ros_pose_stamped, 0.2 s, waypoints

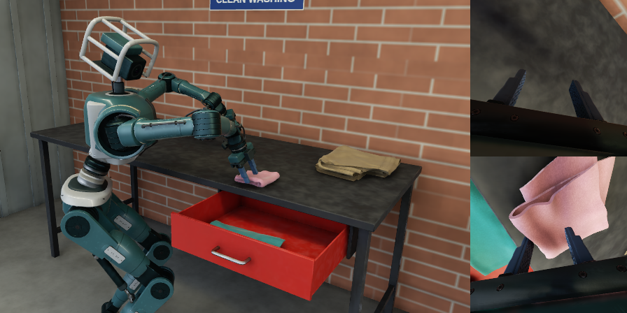R 518 -109 840, 41 6 -91, 66 67 34, 51. L 513 344 911, 47 40 -79, 86 -42 30, 70. Base. Camera 172 -1599 1377, 18 94 -29, 98 -18 3
right_pose: {position: {x: 0.5178, y: -0.1087, z: 0.8402}, orientation: {x: 0.388, y: 0.897, z: 0.110, w: 0.180}}
right_gripper: {position: 0.0506}
left_pose: {position: {x: 0.5126, y: 0.3437, z: 0.9106}, orientation: {x: -0.779, y: -0.536, z: -0.324, w: 0.033}}
left_gripper: {position: 0.0695}
base: {forward: 0.0000, left: 0.0000, turn_left: 0.000}

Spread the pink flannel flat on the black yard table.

right_pose: {position: {x: 0.5135, y: -0.1134, z: 0.8452}, orientation: {x: 0.388, y: 0.897, z: 0.110, w: 0.181}}
right_gripper: {position: 0.0655}
left_pose: {position: {x: 0.5127, y: 0.3438, z: 0.9105}, orientation: {x: -0.779, y: -0.536, z: -0.324, w: 0.033}}
